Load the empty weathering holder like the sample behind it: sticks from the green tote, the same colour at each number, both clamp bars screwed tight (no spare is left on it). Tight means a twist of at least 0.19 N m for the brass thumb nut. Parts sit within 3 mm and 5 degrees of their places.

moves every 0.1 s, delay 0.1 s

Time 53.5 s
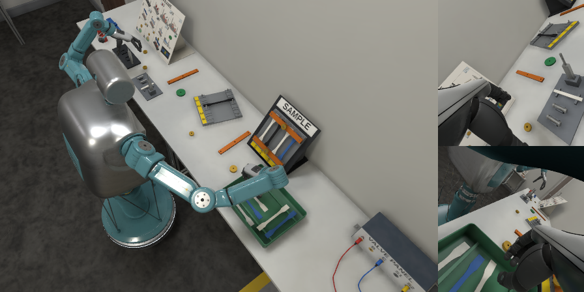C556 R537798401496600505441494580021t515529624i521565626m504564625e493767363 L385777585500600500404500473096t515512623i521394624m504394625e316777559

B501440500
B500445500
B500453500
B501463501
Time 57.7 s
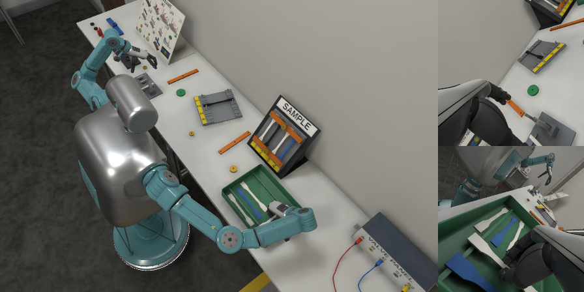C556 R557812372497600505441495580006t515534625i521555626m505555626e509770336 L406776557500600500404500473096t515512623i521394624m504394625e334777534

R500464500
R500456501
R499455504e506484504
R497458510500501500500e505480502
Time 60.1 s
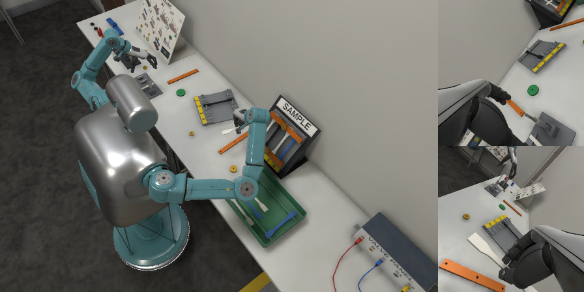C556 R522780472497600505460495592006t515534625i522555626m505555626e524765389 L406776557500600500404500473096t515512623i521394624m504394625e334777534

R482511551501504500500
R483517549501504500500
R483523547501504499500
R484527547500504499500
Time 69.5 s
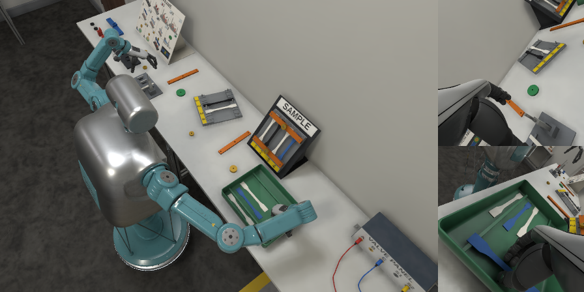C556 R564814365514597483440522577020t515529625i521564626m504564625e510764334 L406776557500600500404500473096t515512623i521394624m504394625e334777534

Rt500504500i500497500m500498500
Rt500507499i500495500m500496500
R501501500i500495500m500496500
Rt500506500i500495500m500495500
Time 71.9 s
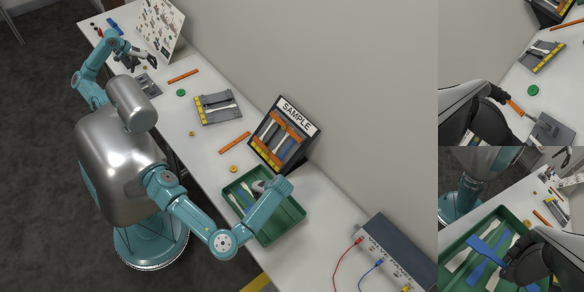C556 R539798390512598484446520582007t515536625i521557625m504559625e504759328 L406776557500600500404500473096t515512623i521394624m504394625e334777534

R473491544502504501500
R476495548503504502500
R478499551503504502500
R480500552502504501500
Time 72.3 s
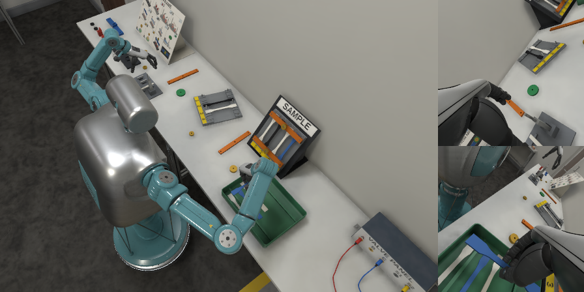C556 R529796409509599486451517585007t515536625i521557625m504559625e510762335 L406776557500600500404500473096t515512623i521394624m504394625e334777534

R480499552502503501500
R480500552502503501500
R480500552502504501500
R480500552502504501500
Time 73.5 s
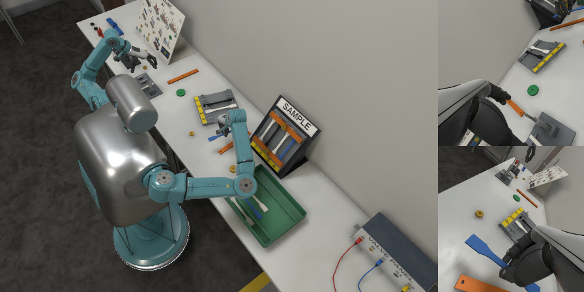C556 R507797473503600491464510593007t515536625i521557625m504559625e523770386 L406776557500600500404500473096t515512623i521394624m504394625e334777534

R499509555503503500500
R501509555502503500500
R501509554502504500500
R501508548503504500500t502506498m500498499
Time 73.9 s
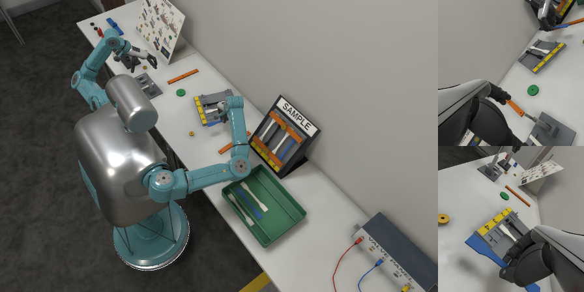C556 R507801496502600493469507595007t515536625i521557625m504559625e519771406 L406776557500600500404500473096t515512623i521394624m504394625e334777534

R501507541502503500500
R501505530502502500500
R501503519
R502502508
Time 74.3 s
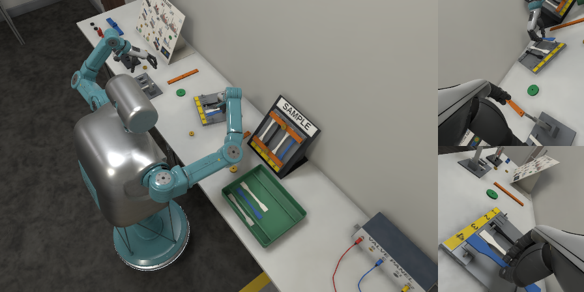C556 R506803512501600495472505596007t516536624i521557625m504559625e510769422 L406776557500600500404500473096t515512623i521394624m504394625e334777534

hold
hold
hold
R500500501498500501500
R501500501496500502500
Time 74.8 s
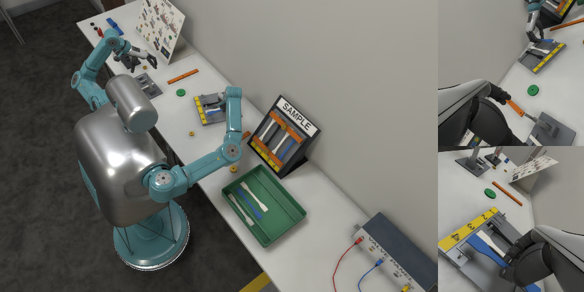C556 R507804513501600495472505596007t516536624i521557625m504559625e510769423 L406776557500600500404500473096t515512623i521394624m504394625e334777534

R501500502494500503500
R502501502493500504500
R501500502494500504500
R501500501495500503500t500505499
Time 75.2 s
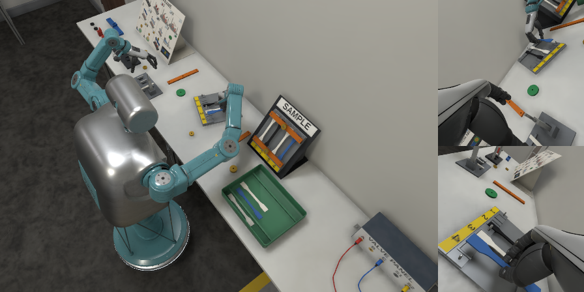C556 R507804513496599487472512595007t516536624i521557625m504559625e506765429 L406776557500600500404500473096t515512623i521394624m504394625e334777534

hold
hold
hold
R500503500501501499500
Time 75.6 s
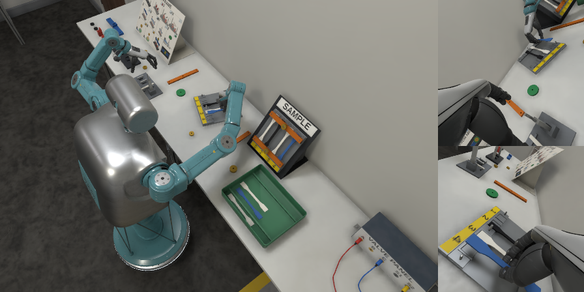C556 R507804513494598483471514595007t515536625i521557625m504559625e505765430 L406776557500600500404500473096t515512623i521394624m504394625e334777534

R500507500502501498500
R500512499503501497500
R500515498503502496500e508510489
R499516499503502497500e506509490
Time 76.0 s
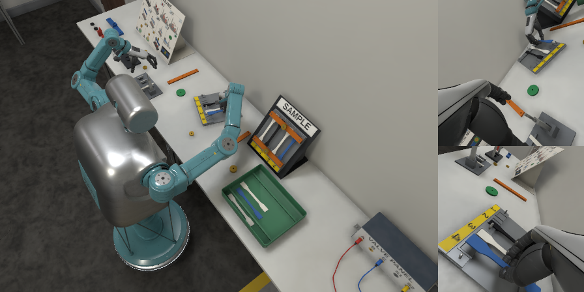C556 R507807513497599487473512596007t515536625i521557625m504559625e507768427 L406776557500600500404500473096t515512623i521394624m504394625e334777534

R499515499502501498500e504508493
R499511500
R500507500
R499503500
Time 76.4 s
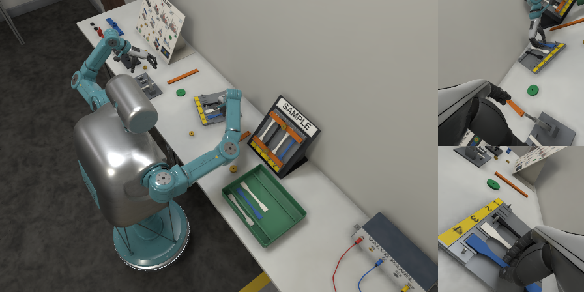C556 R507813513500599489475511596007t515536625i521557625m504558625e508771425 L406776557500600500404500473096t515512623i521394624m504394625e334777534

R499503499
hold
hold
R499502500
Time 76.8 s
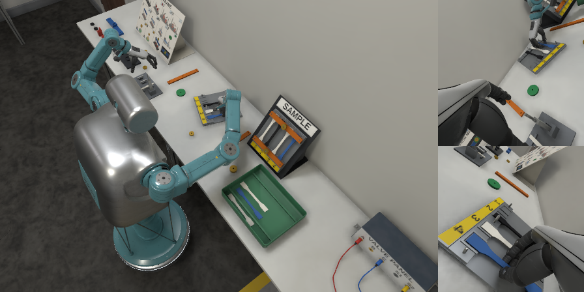C556 R507813513500599489475511596007t515536625i521557625m504558625e508771425 L406776557500600500404500473096t515512623i521394624m504394625e334777534

hold
hold
R500500500
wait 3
Rt500504499i500498500m500499500
Rt500501500i500499500m500499500
Rt500499500i500501500m500501500
Rt500498500i500502500m500502500
Rt500498500i500503500m500503500
Rt500497500i500503500m500503500
Rt500495500i500507500m500507500
Ri500507500m500508501
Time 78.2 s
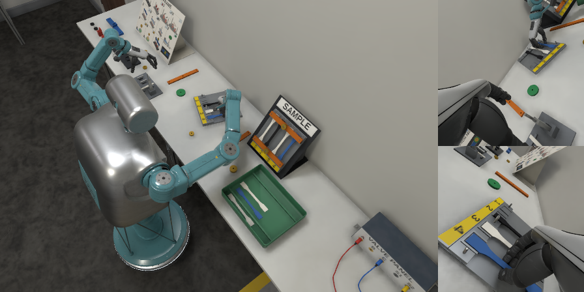C556 R507813513500599489475511596012t515532625i521559625m504560624e508771425 L406776557500600500404500473096t515512623i521394624m504394625e334777534

Rt500498499i500507500m500509501
Ri500505500m499510502
Rm499510502
R499502502m499510503
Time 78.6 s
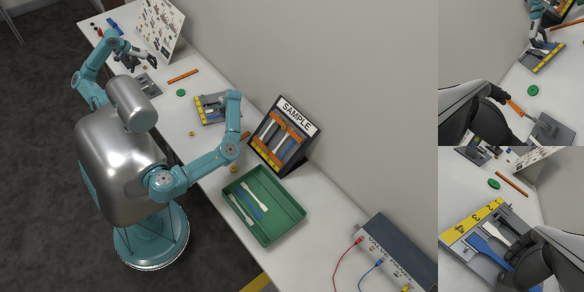C556 R507813512500599489475511596020t515529624i521566625m504562623e508771425 L406776557500600500404500473096t515512623i521394624m504394625e334777534

Ri500500501m499511503
Ri500499500m499512503
Ri500499500
Ri500498500m500513503
hold
R499502502m500514503
R498500502i500499500m499514504
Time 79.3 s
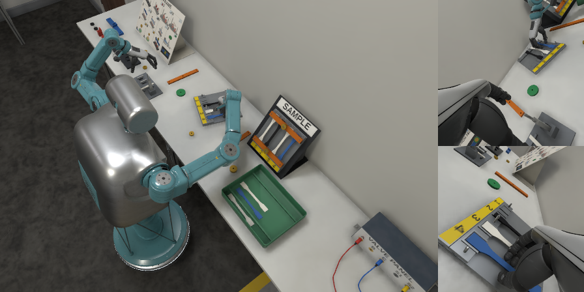C556 R507813512500599489475510596020t515529624i521565625m504563624e508771424 L406776557500600500404500473096t515512623i521394624m504394625e334777534

R498496503m499515504
R498491504500500500500
R497489506501500499500
R496488510502499499500m500506501
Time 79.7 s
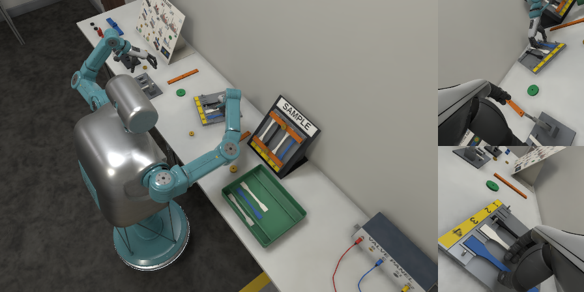C556 R506810513500599490476510596025t515529624i521564625m504574627e508770425 L406776557500600500404500473096t515512623i521394624m504394625e334777534

R494488516504498498500m500502501
R491491523506498497500m500502501
R489496528507498497500m500501501e488493515
R490497529508498496500m500496499e489489515
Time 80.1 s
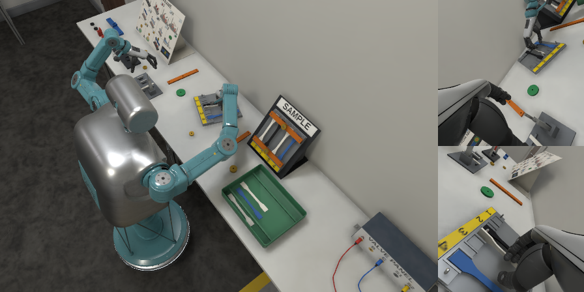C556 R503806522504600497473504596025t515529624i521564625m504574628e504767430 L406776557500600500404500473096t515512623i521394624m504394625e334777534

R491496526508498496500m500492498e490488513
R493497522507498497500m500492498e491491511
R495498515505499498500e493494508
R497499509m500497499e495497504
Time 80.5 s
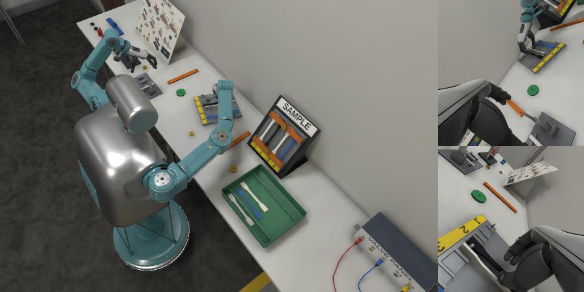C556 R500805532508599507471496596021t515529624i521564625m504566626e500763435 L406776557500600500404500473096t515512623i521394624m504394625e334777534

Re498498502
R499500501501500500500
hold
R500500500
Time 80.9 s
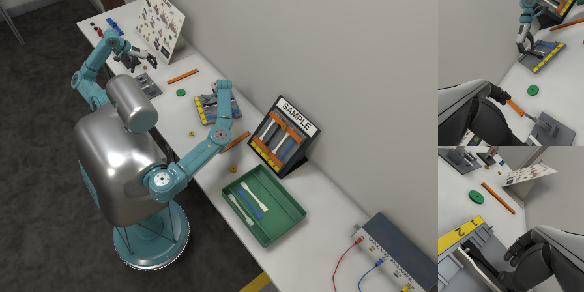C556 R500804533509599508471495596020t515529624i521564625m504565625e500762435 L406776557500600500404500473096t515512623i521394624m504394625e334777534

hold
R500502501
R500504503
R500506504e495497505
R499508504e496497504
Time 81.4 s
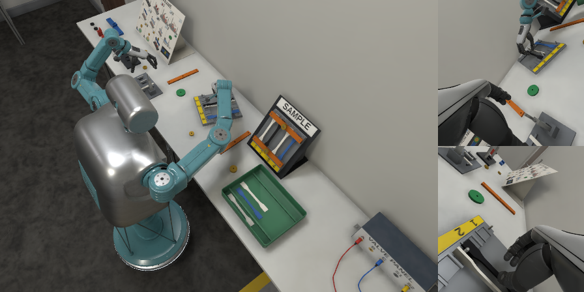C556 R500806534508599508471495596020t515529624i521564625m504564625e499762436 L406776557500600500404500473096t515512623i521394624m504394625e334777534

R500508502e498499503
R500507501e499500501
R501504499e502498499
R501501497e505498496
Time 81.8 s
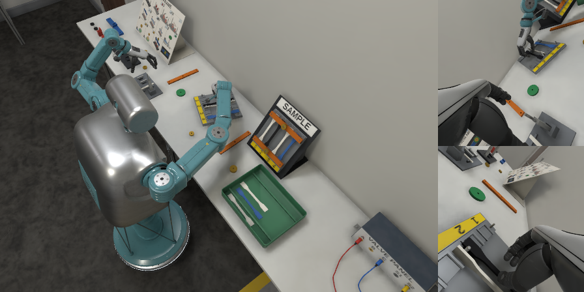C556 R500809534509599508471495596020t515529624i521564625m504564625e498762437 L406776557500600500404500473096t515512623i521394624m504394625e334777534

R502501494e508498494
R502500493
R501500494
R501500496
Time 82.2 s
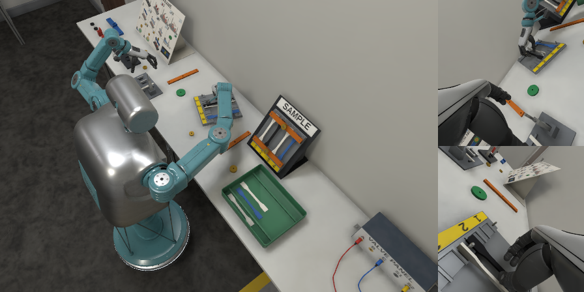C556 R500809532509599508471495596020t515529624i521564625m504564625e502761434 L406776557500600500404500473096t515512623i521394624m504394625e334777534

hold
hold
hold
R500501501
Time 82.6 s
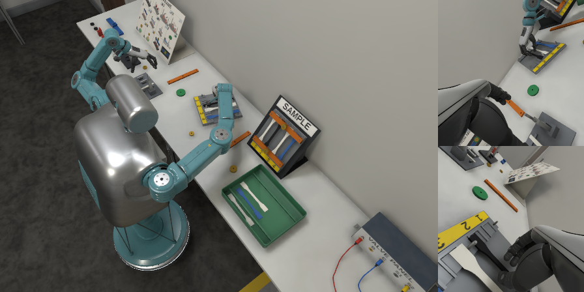C556 R501809531509599508471495596020t515529624i521564625m504564625e502761434 L406776557500600500404500473096t515512623i521394624m504394625e334777534

R499502502500500499500
R498505503
R497507503500500499500
R498508502
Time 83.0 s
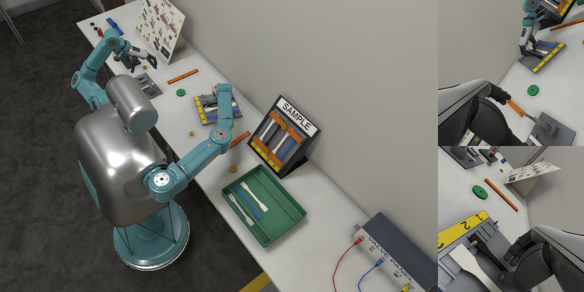C556 R500810532510599508471495596020t515529624i521564625m504564625e501762435 L406776557500600500404500473096t515512623i521394624m504394625e334777534

R500506501
hold
hold
R500500500t500501500i500498500m500498500
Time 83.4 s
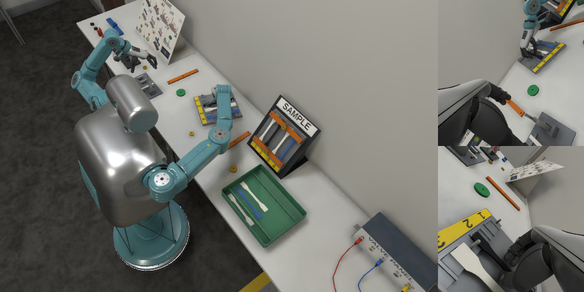C556 R500812533510599508471495596020t515529624i521564625m504564625e500763435 L406776557500600500404500473096t515512623i521394624m504394625e334777534

Rt500504500i500495500m500496500
Rm500496500
Rt500504500i500495500m500495500
Rt500503500i500495500m500495500
Rt500503500i500495500m500495500
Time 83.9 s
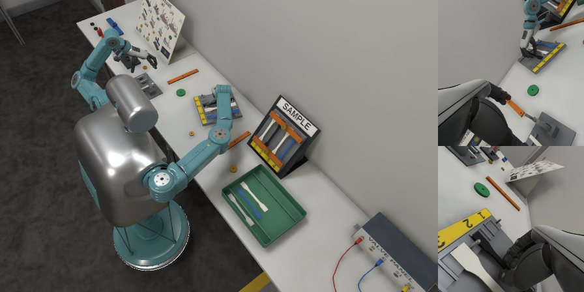C556 R500812533510599508471495596011t515533624i521559625m504559625e501763435 L406776557500600500404500473096t515512623i521394624m504394625e334777534

Rt500504500i500494500m500495500
Rt500502499i500498499m500500499
Rt501505498i500497498m501500499
hold
